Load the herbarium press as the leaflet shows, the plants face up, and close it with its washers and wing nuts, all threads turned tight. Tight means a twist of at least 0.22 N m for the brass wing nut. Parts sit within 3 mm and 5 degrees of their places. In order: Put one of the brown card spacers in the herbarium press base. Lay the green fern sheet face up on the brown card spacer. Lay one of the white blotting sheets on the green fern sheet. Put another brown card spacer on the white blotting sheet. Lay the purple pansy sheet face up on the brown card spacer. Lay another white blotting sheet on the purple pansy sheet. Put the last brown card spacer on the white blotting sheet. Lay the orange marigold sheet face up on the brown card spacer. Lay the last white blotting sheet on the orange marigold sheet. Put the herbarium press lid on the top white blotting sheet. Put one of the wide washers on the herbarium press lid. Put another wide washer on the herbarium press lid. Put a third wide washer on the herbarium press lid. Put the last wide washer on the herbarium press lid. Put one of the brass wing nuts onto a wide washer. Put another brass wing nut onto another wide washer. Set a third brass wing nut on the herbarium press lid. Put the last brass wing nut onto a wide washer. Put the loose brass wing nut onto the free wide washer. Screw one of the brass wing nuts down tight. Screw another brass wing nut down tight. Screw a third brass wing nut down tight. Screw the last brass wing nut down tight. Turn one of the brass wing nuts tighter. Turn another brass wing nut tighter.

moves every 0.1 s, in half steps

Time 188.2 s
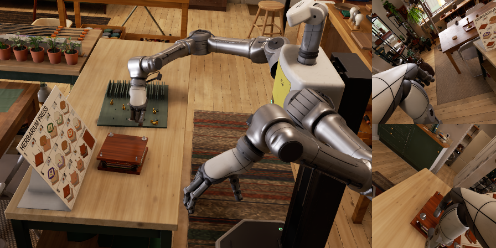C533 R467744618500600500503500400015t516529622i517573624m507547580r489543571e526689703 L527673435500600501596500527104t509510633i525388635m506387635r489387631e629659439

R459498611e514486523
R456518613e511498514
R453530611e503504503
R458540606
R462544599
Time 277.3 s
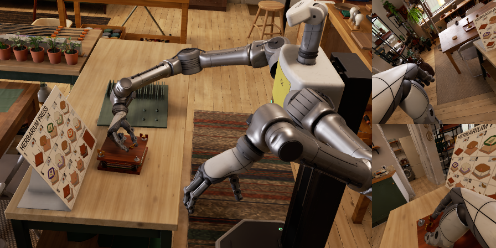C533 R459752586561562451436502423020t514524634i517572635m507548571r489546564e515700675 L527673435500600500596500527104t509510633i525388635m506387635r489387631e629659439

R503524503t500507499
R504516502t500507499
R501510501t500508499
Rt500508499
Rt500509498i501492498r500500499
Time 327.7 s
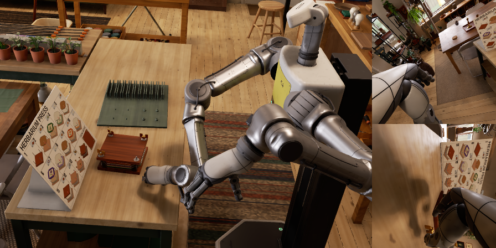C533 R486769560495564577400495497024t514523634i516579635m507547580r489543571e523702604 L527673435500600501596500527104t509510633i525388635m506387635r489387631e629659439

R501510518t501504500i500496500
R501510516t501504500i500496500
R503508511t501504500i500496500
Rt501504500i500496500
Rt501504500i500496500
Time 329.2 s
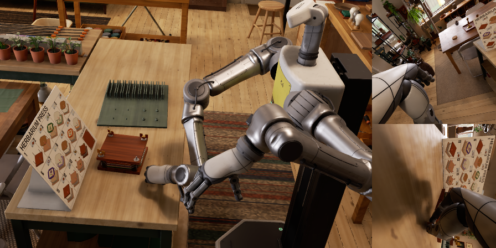C533 R486771563495564577400495497000t517541634i518560636m507547580r489543571e522703607 L527673435500600500596500527104t509510633i525388635m506387635r489387631e629659439

Rt500504500i500495500
Rt500503498i500496498m500500499
Rt501508497i502491496m500500497r500500497
Rt501513495i502488494m500500496
Rt501512496r500500497
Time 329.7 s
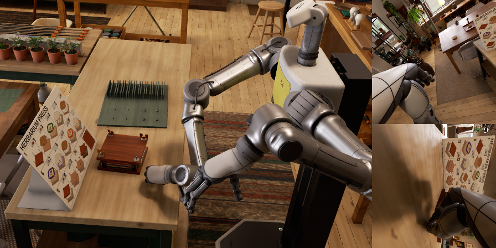C533 R486771563495564577400495497000t517542634i518557635m507548578r489544569e522703607 L527673435500600500596500527104t509510633i525388635m506387635r489387631e629659439

Rt501512496i502489496m500500497r500500497
Rt501512496m500500497r500500497
R500492503t501512496m500500497r500500497
R500484503t501511496m500500497r500501497
R501474504t501511496m500500497r500501497
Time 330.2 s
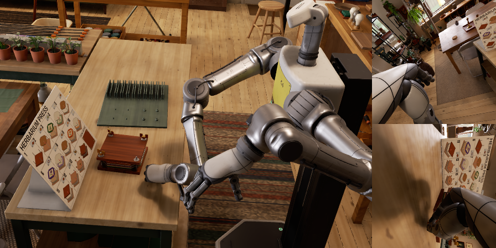C533 R486770564495564577400495497000t517543634i518558635m507548573r489544565e521702607 L527673435500600501596500527104t509510633i525388635m506387635r489387631e629659439

R501464504497498500500t501511496m500500497r500501497
R496456510486500500500t501511496m500500497e475464532
R492452518475500499500t501511496m500500497r500501498e465448550
R490452524469500499500t501511496m500501498e462432561
R488452525465500498500t501511496r500502499e463416563
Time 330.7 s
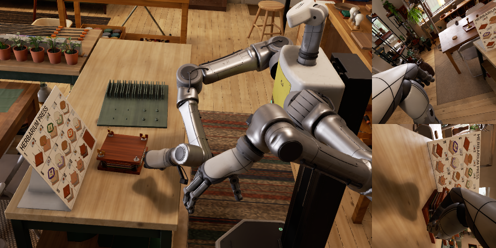C533 R484758566494576565400495497000t517543634i518558635m507548568r489545561e513690619 L527673435500600501596500527104t509510633i525388635m506387635r489387631e629659440

R488454525465502498500t501511496e470412562
R488454525463502499500t501511496e477430572
R488460525462500498500t501511496e484460587
R487466527462500498500t501511496e489480590
R484472526463500496500t501511496
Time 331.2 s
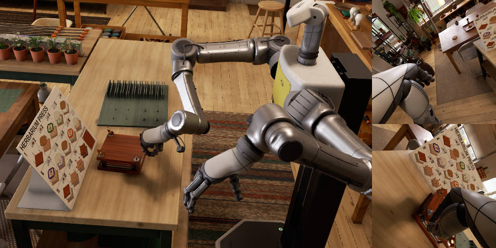C533 R480747571495594534400496498000t517543634i518558635m507549568r489547560e507675641 L527673435500600501596500527104t509510633i525388635m506387635r489387631e629659440

R482478522463500496500t501511496
R481484521463500499500t500511496
R480488522463502499500t500511496e509534582
R480492519462500498500t500511496e514538581
R480496519462500498500t500511496e517530575
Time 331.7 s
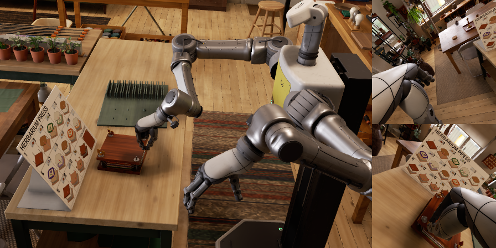C533 R475743575498600500400498499000t517543634i518558635m507549568r489547560e509681665 L527673435500600501596500527104t509510633i525388635m506387635r489387631e629659440

R478498521463500499500t500511496e519528570
R480500519462500500500t500511496e524536568
R480504516462500500500t500511496e525538561
R477506516463500499500t500511496
R477506516462500498500t500511496
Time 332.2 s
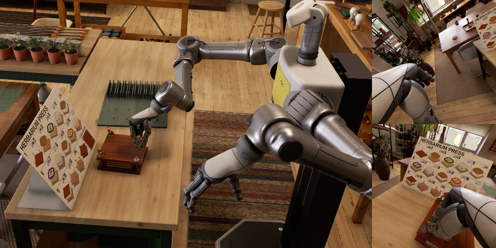C533 R469742578499595469400499500000t517543634i518558635m507549568r489547560e515691683 L527673435500600501596500527104t509510633i525388635m506387635r489387631e629659440

R478508518460500499500t500511496i502488495
R478508518460500499500t500511496
R477508516460502499500t500511496
R478508515462502500500t501511496
R480510514463500499500t501512496e533550523
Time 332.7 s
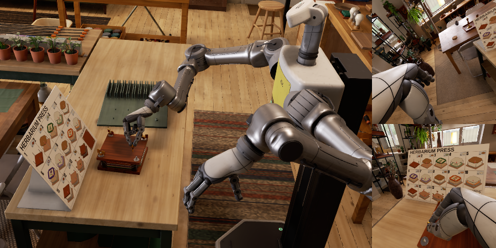C533 R462743580501578437400501500000t517543634i518558635m507549568r489547560e525705694 L527673435500600501596500527104t509510633i525388635m506387635r489387631e629659440

R483514514462500498500t501512496i502489496e535552516
R487520512460500499500t501512496e539564509
R494526508463500499500t500511496
R500530506466502499500t500511496i501488495
R501526504472502499500t500511496
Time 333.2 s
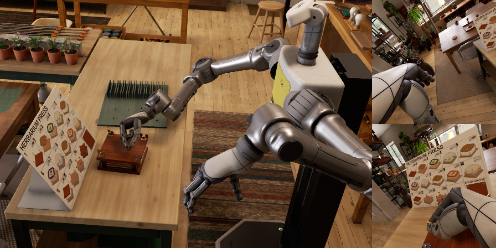C533 R458747582502550413400503499000t517543634i518558635m507549568r489547560e536722697 L527673435500600501596500527104t509510633i525388635m506387635r489387631e629659440

R500520503480500500500t500511496
R501512501490500501500t500511496
R503506500496502501500t500511496
Rt500511496
Rt500511496
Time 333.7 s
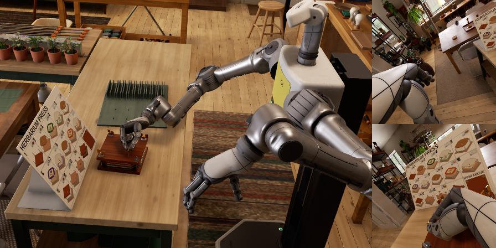C533 R458750582502541409400503499000t517543634i518558635m507549568r489547560e541729695 L527673435500600501596500527104t509510633i525388635m506387635r489387631e629659440

Rt500512496
R503504503t500512496
R503506503499500499500t500512496
R503506506501500499500t500511496
R501504507507500499500t500511496
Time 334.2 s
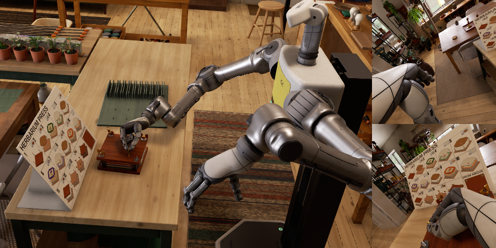C533 R458751582502542409400503499000t517543634i518558635m507549568r489547560e541729695 L527673435500600500596500527104t509510633i525388635m506387635r489387631e629659440

R501502507510500502500t500512496
R503502509510500502500t500512496
R503502509508500500500t500512496
R501502507508500500500t500512496
R501504507511500500500t500512496
